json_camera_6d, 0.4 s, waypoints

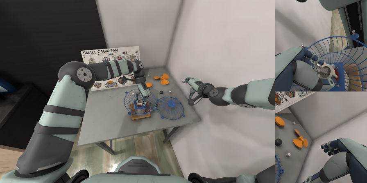R 288 -14 531, 7 32 94, -15 -93 33, 81, tips 13 -10 103, 18 89 104, 3 89 105, -11 90 102. L 17 62 540, -22 79 57, -70 -54 47, 26, tips 15 -12 104, 12 -64 105, 5 -38 53, -8 -37 47. Base. Camera 559, 0 -66 -75
{"right": {"position": [0.288, -0.014, 0.531], "rotation": [-0.986, 0.163, 0.022, -0.147, -0.934, 0.327], "gripper": 0.081, "thumb": [0.013, -0.010, 0.103], "index": [0.018, 0.089, 0.104], "middle": [0.003, 0.089, 0.105], "ring": [-0.011, 0.090, 0.102]}, "left": {"position": [0.017, 0.062, 0.540], "rotation": [-0.678, 0.293, -0.675, -0.700, -0.537, 0.471], "gripper": 0.026, "thumb": [0.015, -0.012, 0.104], "index": [0.012, -0.064, 0.105], "middle": [0.005, -0.038, 0.053], "ring": [-0.008, -0.037, 0.047]}, "base": [0.000, 0.000, 0.000]}

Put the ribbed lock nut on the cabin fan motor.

{"right": {"position": [0.288, -0.014, 0.531], "rotation": [-0.986, 0.163, 0.022, -0.147, -0.933, 0.327], "gripper": 0.081, "thumb": [0.013, -0.010, 0.103], "index": [0.018, 0.089, 0.104], "middle": [0.003, 0.089, 0.105], "ring": [-0.011, 0.090, 0.102]}, "left": {"position": [0.016, 0.059, 0.537], "rotation": [-0.677, 0.292, -0.675, -0.700, -0.537, 0.470], "gripper": 0.024, "thumb": [0.014, -0.013, 0.104], "index": [0.012, -0.063, 0.105], "middle": [0.005, -0.038, 0.053], "ring": [-0.008, -0.037, 0.047]}, "base": [0.000, 0.000, 0.000]}
